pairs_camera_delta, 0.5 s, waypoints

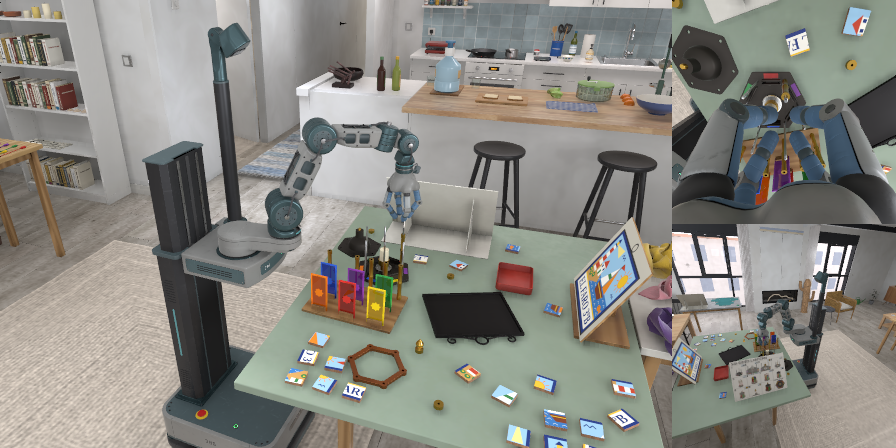R 229 -35 1772, 1 89 46, 16 45 -88, 28, tips 0 -24 157, 24 0 157, 0 24 157, -23 0 157. Base. Camera 1801, 0 -89 -45

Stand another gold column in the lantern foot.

position x=-144 y=+88 z=-95 rotation rx=-0.1 ry=-0.1 rz=+0.4 grip=-1 thumb thumb_x=+0 thumb_y=+0 thumb_z=+0 index index_x=+0 index_y=+0 index_z=+0 middle middle_x=+0 middle_y=+0 middle_z=+0 ring ring_x=+0 ring_y=+0 ring_z=+0 | base forward=+0 left=+0 turn_left=+0.0
